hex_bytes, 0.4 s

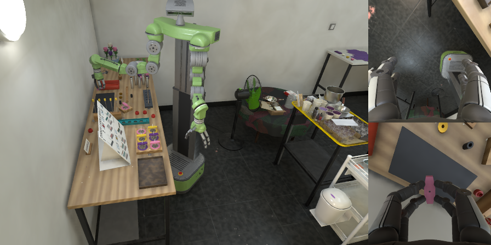R -691 978 1836, 0 100 1, 69 1 -73, 17, tips 19 -16 147, 18 17 147, -18 16 147, -18 -16 147. L 120 978 1163, 0 100 0, -81 1 59, 126, tips 18 74 147, 18 -74 147, -18 -74 147, -18 74 147. Base. Camera 1122, 2 58 81, 100 -4 0

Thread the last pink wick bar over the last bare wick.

58AB865F57FF7F68DAFC2800800800800800800800800800800800800800800800800800800000800800800800800800800800800800800800800800800
